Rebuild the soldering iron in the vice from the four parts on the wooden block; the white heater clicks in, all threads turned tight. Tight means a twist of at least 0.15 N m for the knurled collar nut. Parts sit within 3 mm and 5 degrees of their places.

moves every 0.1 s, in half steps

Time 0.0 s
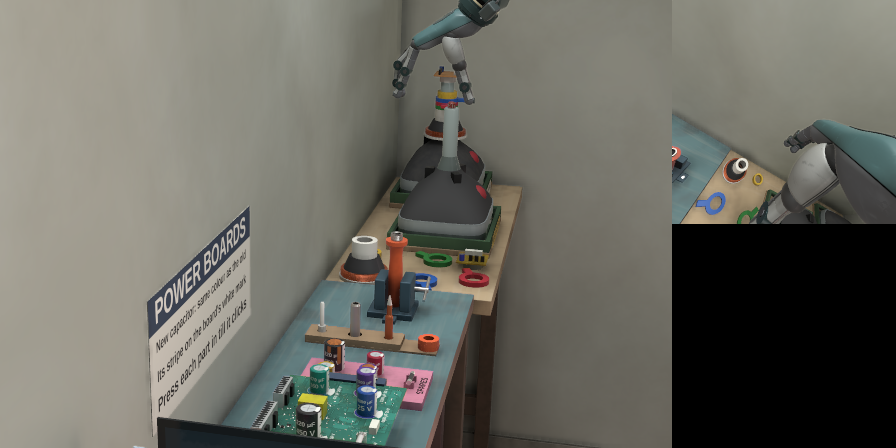C518 R539585687500600500409500542096t515488623i521606624m504606625e642502643

hold
Rm500498500
Ri498500500m500481499
Ri496500500m500456485
Ri495500500m501444462
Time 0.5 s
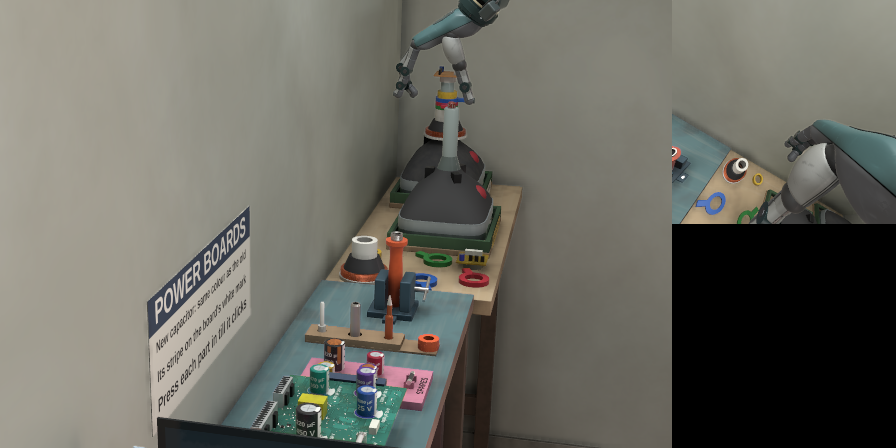C518 R539585687500600500409500542087t515488623i518605624m504574618e642502643

Rm502458456
Ri498500500m502481468
hold
Rm501498493
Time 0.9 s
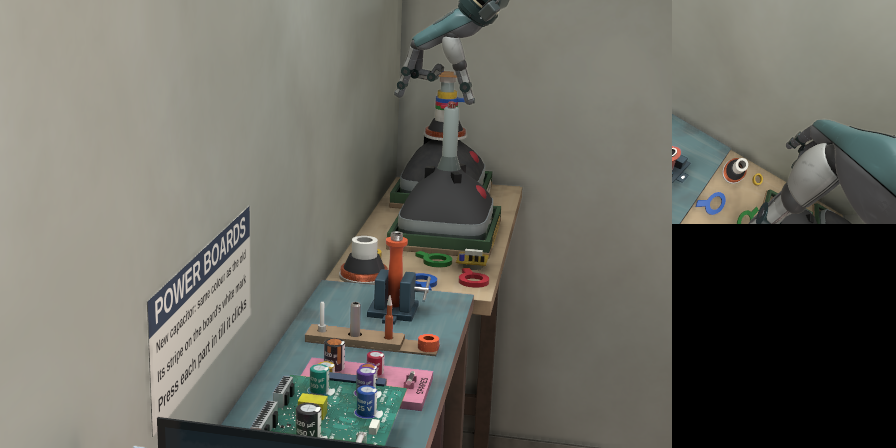C518 R539585687500600500409500542072t515488623i516605624m506544579e642502643

Rt500501500i499499500m500500495
R497502495500498500500t500511501i499489501
R495504488502494501500t500514501
R492510477504490499500t500515501i500485501
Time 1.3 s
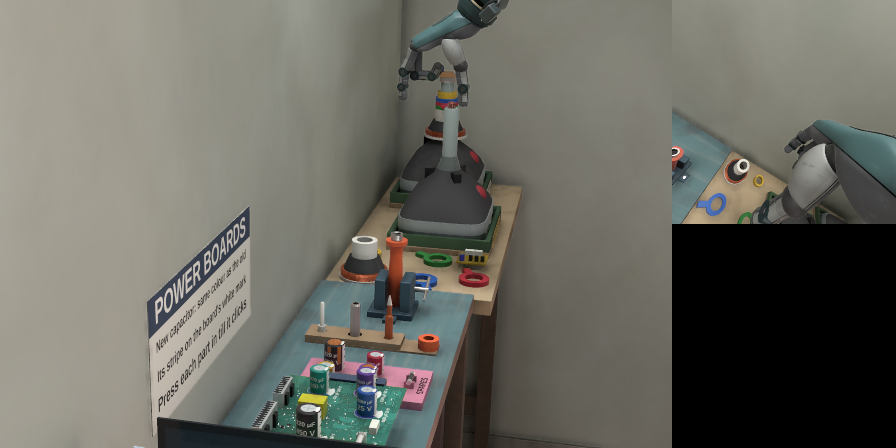C518 R538585685500600501408500539055t515499624i515595625m506544574e642502643

R487514467506484500500t500513500i500487500
R480522454509478499500t500513500i500487500
R476528441511472499500t500513500i500489500
R472532433512470502500t500512500i500488500
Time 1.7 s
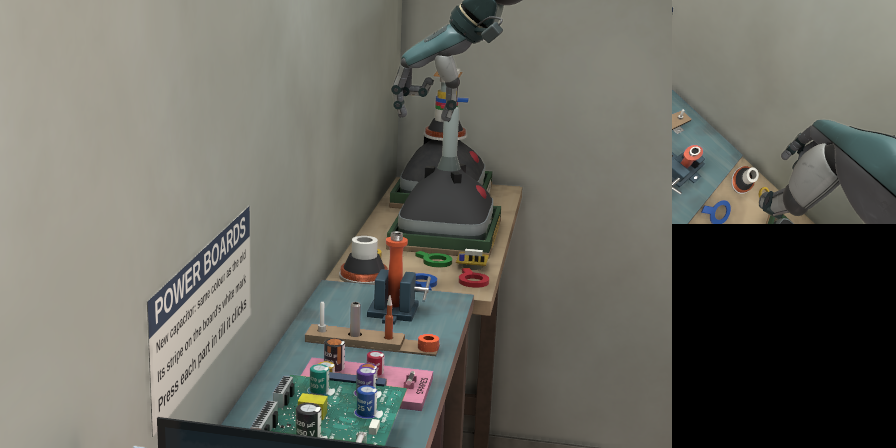C518 R535590677500600507403499525035t515513624i515581625m506544574e640503642

R473536429512468502500t500510500i500488500
R472542429512466502500t500509500i500495500
R472544429514466502500t500502500i500495500
R473550429513468504500t500502500
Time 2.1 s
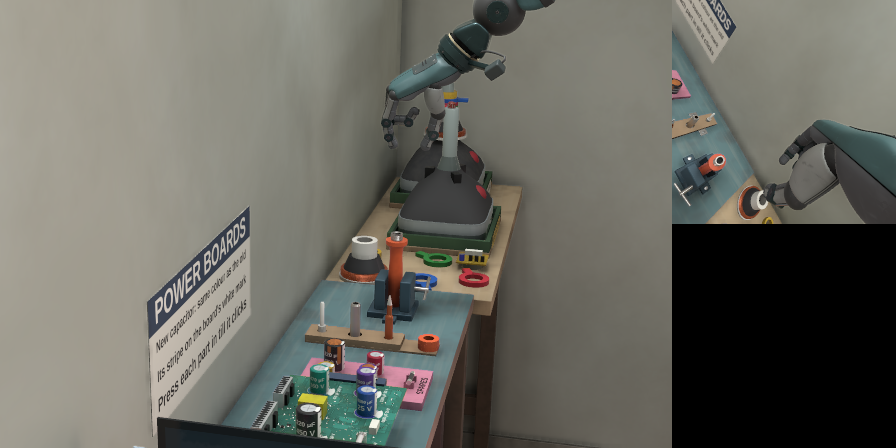C518 R528600661496598518400496497019t515523624i515570625m506544574e634504641

R475552430513468506500t500503499i500495499
R477552430515468507500t501515496i502485496m500500497
R479554433515470507500t500505499i500494499m500500499
R480550442513474506500t501511497i502489497m500500498
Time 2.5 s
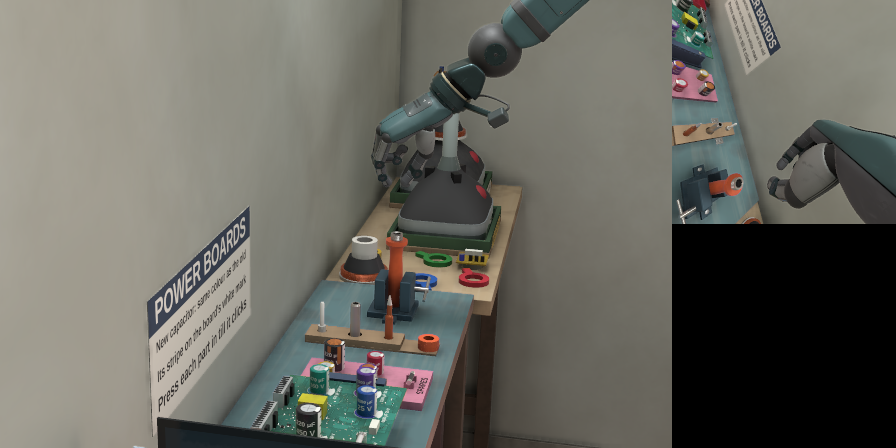C518 R522611648486595527404494474006t516531622i516560623m506544572e626506639

R483542453509480505500t499493502i499508502m500500502
R488532463507484504500
R494522473505488504500
R496514484503494503500t500497501i499504501
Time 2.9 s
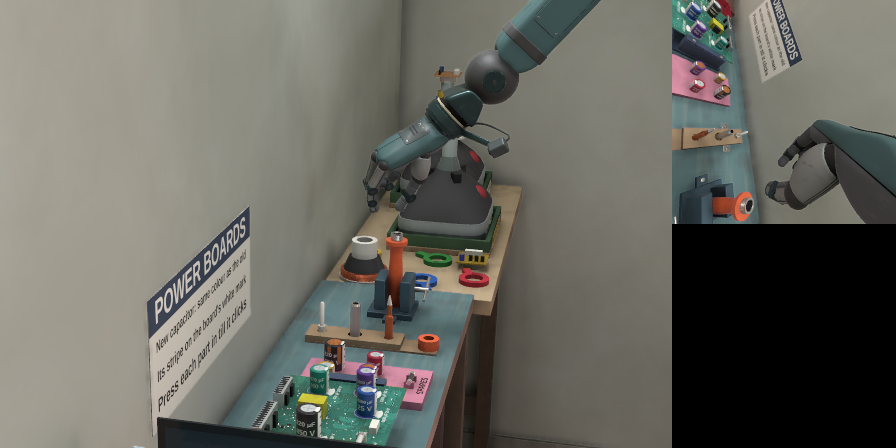C518 R520617641481593530407493463015t515526624i516567625m506544574e620508638

R497508491501496502500
R497504495
R499502496
hold
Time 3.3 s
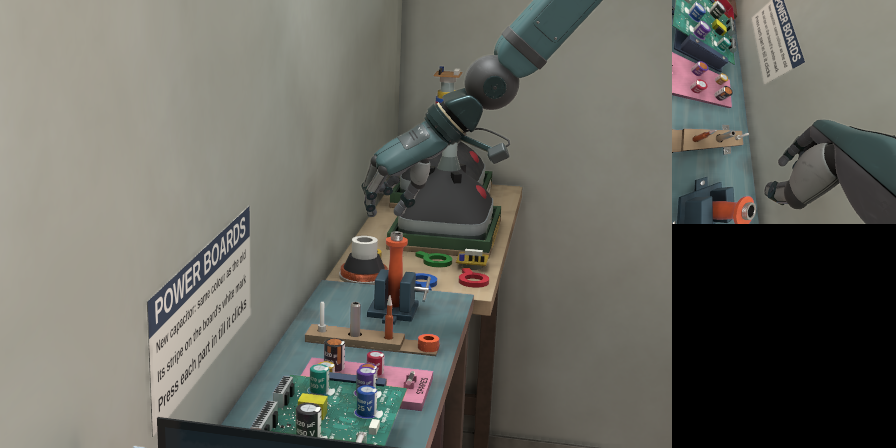C518 R519618640480593531408492462016t515525624i515568626m506544574e619509637

hold
R498500499t500503500i500498500
R491504495500498500500t500505499i500495499
R483508487t501515496i502486496m500500498
R472514477500496500500t500505499i500495499m500500499
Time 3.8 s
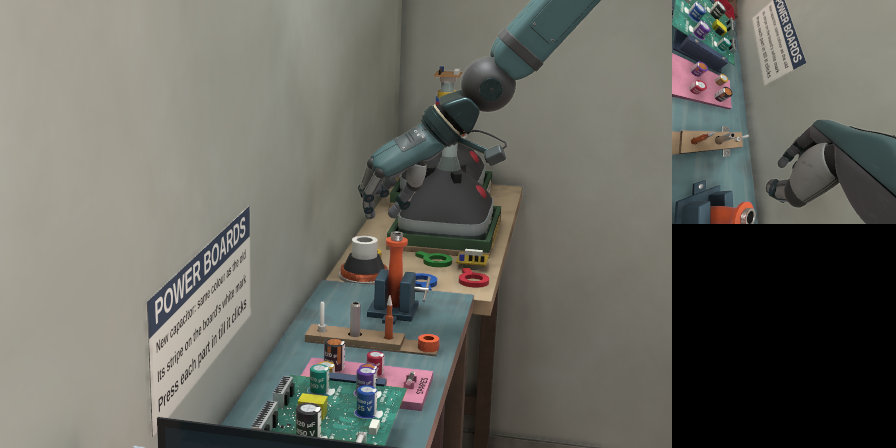C518 R518619639479593530408492461007t515531623i516563624m506544574e617510637

R459520469500494500500t501511497i501490497m500500498
R446528456500492500500t500498501i500502501m500500501
R435534447500490500500t501507498i501493498m500500498
R435540447499490502500t499491503i499508503m500500502
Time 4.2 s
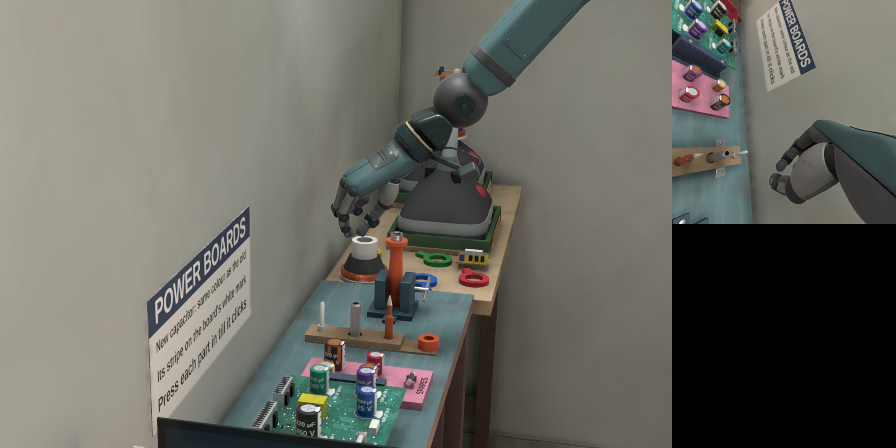C518 R508624632478593529410493457000t516537622i516557623m506543573e606516634

R441544453499492502500t499492502
R460550467499494502500
R477556478
R491558489
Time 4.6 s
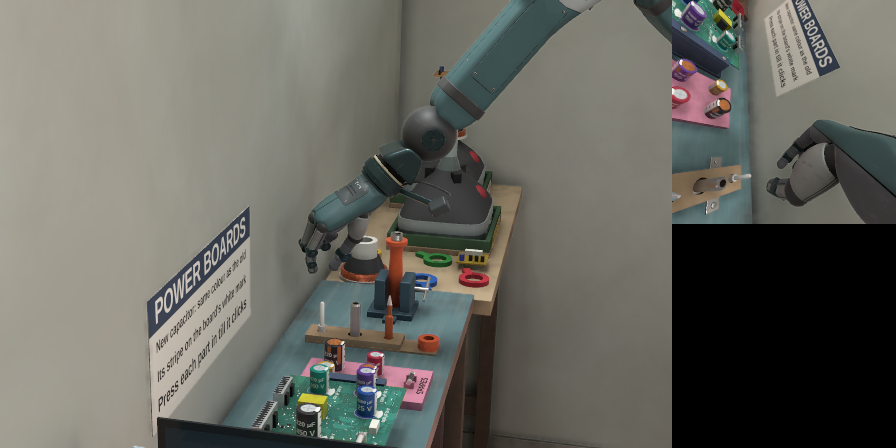C518 R497636623476593528413492452009t515530624i516564626m506544575e595525631

R499556496
R501544498
R500530500
R500518500
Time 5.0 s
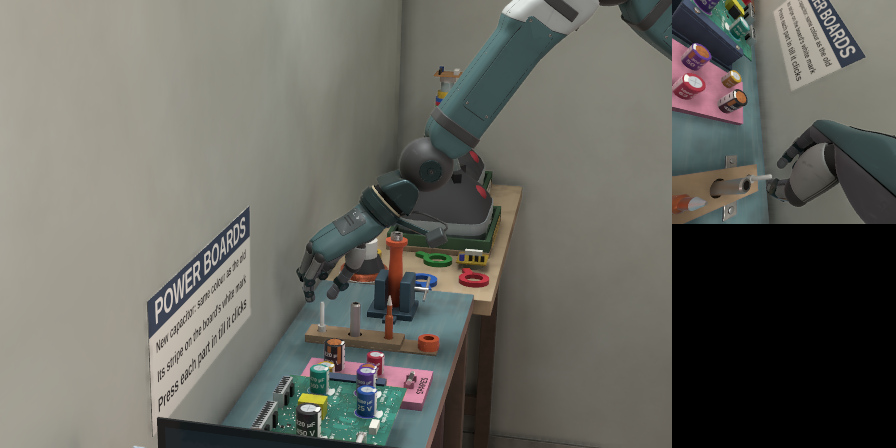C518 R496645623476593528413492452010t515529624i516564626m506544575e590531631

R500510500
R500504500
R500502500
hold
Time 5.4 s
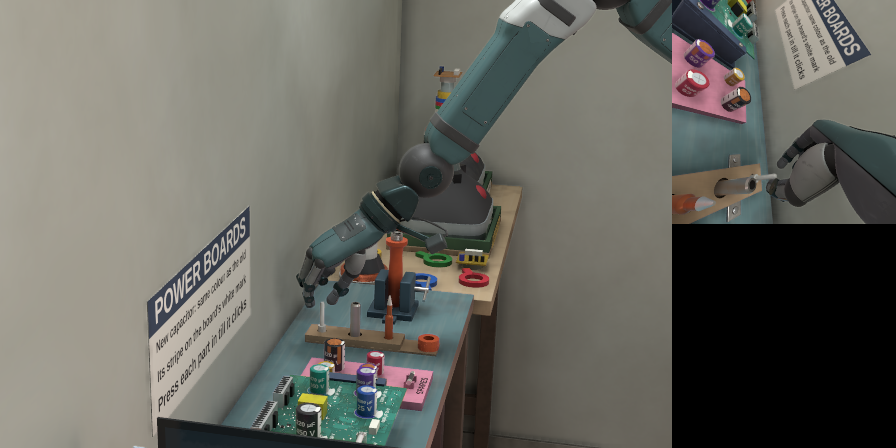C518 R496647623476593528413492452010t515529624i516564626m506544575e589532631

hold
hold
R504508501t500505500i500494500
R508514502
R506514502i500493500
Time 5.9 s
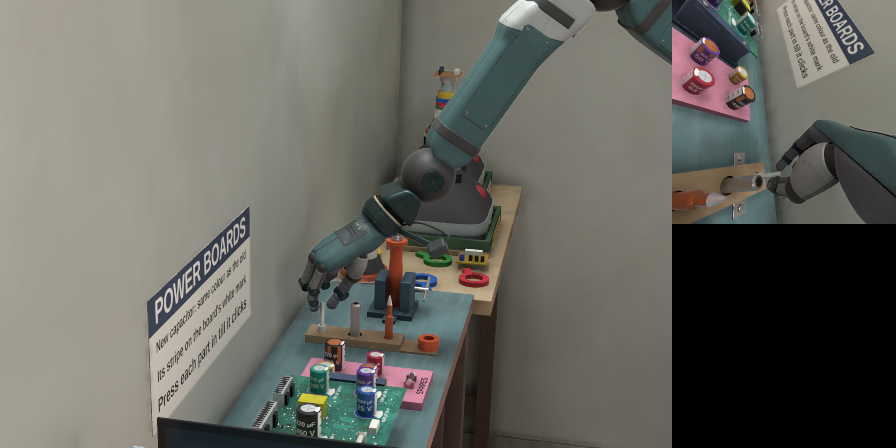C518 R497649623476593528413492452003t515533624i516559626m506544575e589532631

R502508501t500504500
R500504500t500504500
Rt500501500i500497499
Rt500505499i501493498m500500498
